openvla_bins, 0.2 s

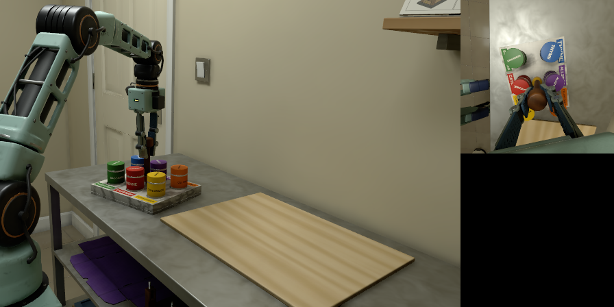R -243 -9 1214, -5 96 26, 46 -21 86, 29. Base. Camera 450, 5 -97 -25

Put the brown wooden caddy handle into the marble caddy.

128 134 130 128 128 128 26 128 128 128
